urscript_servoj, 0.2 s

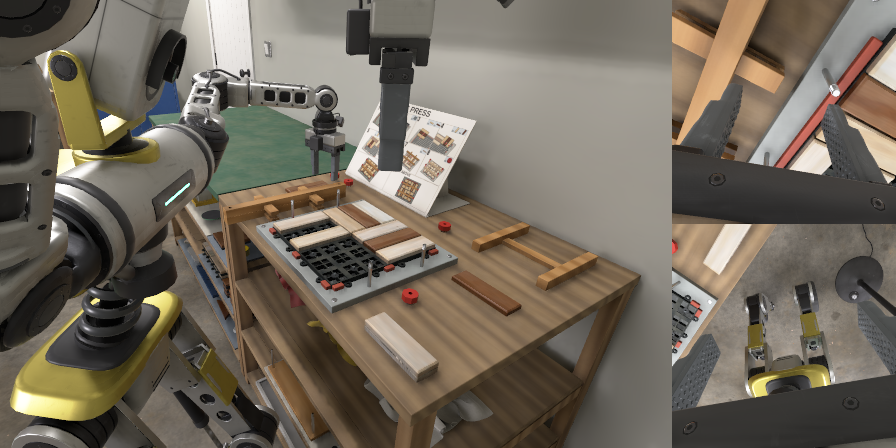R joints 152 15 -121 75 -32 100 -132, 394 -86 1258, 0 0 -100, 0 -100 0, 110. L joints 63 112 -68 98 100 -85 41, 244 588 966, 0 0 -100, 81 -59 0, 64. Torso joints 392. Base. Camera 378 -479 1364, -8 88 -46, 99 10 2
servoj([2.6502, 0.2701, -2.1155, 1.3030, -0.5644, 1.7541, -2.3123]) # right
rq_move(0) # right
servoj([1.0949, 1.9568, -1.1861, 1.7025, 1.7392, -1.4921, 0.7173]) # left
rq_move(106) # left
set_torso([0.392])
set_base([0.000, 0.000, 0.0000])

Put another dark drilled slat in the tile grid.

servoj([2.6501, 0.2694, -2.1154, 1.3017, -0.5643, 1.7548, -2.3126]) # right
servoj([1.1111, 1.9451, -1.2009, 1.6285, 1.7306, -1.5014, 0.9679]) # left
set_base([0.000, 0.000, -0.0002])
